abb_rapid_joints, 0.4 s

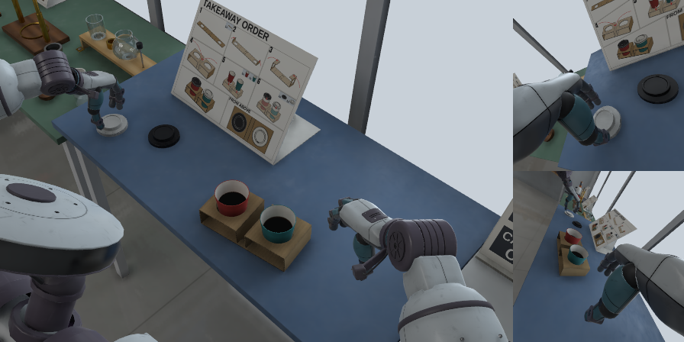R joints 116 77 -69 123 105 -55 -14, 633 -243 148, 9 15 -98, 52 83 18, 94, tips 21 1 153, 30 115 154, 6 115 155. L joints 87 90 -51 116 60 -62 50, 674 541 52, 4 1 -100, -96 -28 -4, 64, tips 21 -16 154, 30 -100 155, 6 -100 155. Torso joints 269. Base. Camera 9 -501 1067, 54 42 -73, 62 -79 0
T_ROB_R: MoveAbsJ [116.0,76.9,-68.5,122.9,104.9,-54.6,-14.5], vmax, fine, tool0;
T_ROB_R: g_MoveTo 94.2;
T_ROB_R: Set_thumb [20.9,0.6,153.3];
T_ROB_R: Set_index [30.3,115.0,154.5];
T_ROB_R: Set_middle [5.8,115.5,154.8];
T_ROB_L: MoveAbsJ [86.6,90.0,-50.8,116.4,60.4,-61.7,50.5], vmax, fine, tool0;
T_ROB_L: g_MoveTo 63.7;
T_ROB_L: Set_thumb [21.3,-15.7,153.5];
T_ROB_L: Set_index [29.8,-99.9,154.8];
T_ROB_L: Set_middle [6.2,-99.8,154.5];
Set_torso [268.9];
Set_base [0.0,0.0,0.0];

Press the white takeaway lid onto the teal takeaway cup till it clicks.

T_ROB_R: Set_thumb [21.0,0.7,153.3];
T_ROB_R: Set_index [30.2,115.1,154.4];
T_ROB_R: Set_middle [5.8,115.7,154.8];
T_ROB_L: MoveAbsJ [85.4,89.5,-51.5,116.3,58.6,-60.5,51.7], vmax, fine, tool0;
T_ROB_L: g_MoveTo 63.3;
T_ROB_L: Set_thumb [21.3,-15.6,153.6];
T_ROB_L: Set_index [29.9,-99.7,154.8];
T_ROB_L: Set_middle [6.2,-99.4,154.5];
